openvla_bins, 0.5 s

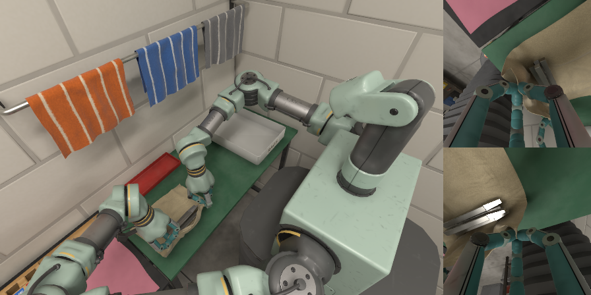R -56 194 842, 14 79 60, 99 -10 -11, 1, tips 0 -9 143, 7 4 143, -7 4 142. L -161 284 738, 29 66 70, -74 -31 60, 0, tips 0 9 143, 5 -3 142, -5 -3 141. Base. Camera 1625, -3 -70 -72

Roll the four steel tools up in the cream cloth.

116 122 134 120 141 124 47 128 128 128 128 128 128 128 128 128 113 121 136 116 132 127 48 128 128 128 128 128 128 128 128 128 128 128 128
